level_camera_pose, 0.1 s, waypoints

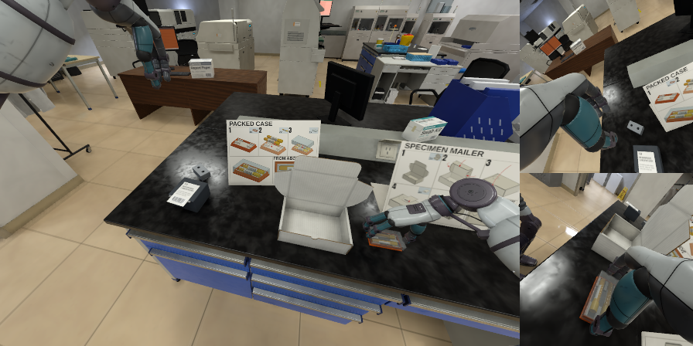R 452 587 320, -3 100 -2, -97 -3 22, 101, tips 22 -1 154, 30 120 155, 6 121 154. L -278 135 544, 0 100 0, 9 0 -100, 44, tips 21 -26 153, 30 -90 155, 6 -90 154. Base. Camera 624, 0 67 74, 100 0 0
R613647330497600498403497522101t500500500i500500500m500500500 L431534386500600500509500400044t500500500i500500500m500500500 B500500500

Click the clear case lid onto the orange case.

R613648330499600502402499522086t501532500i499479502m499488500 L431534386500600500509500400043t500499500
